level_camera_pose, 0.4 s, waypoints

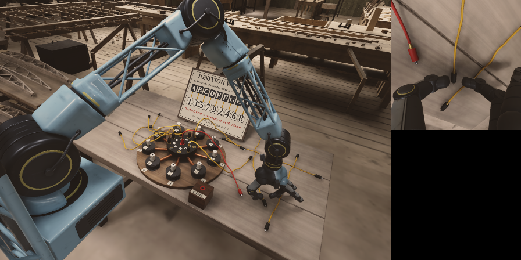R 331 729 610, 9 100 -1, 99 -9 7, 24, tips 0 -25 158, 30 125 157, 0 22 160, -30 125 157. Base. Camera 1621, 3 56 83, 100 -6 0
R583682403509600499599491507024t500500500i500500500m500500500r500500500 B500500500

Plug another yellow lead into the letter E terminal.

R582690402509600499599491506024i500500499
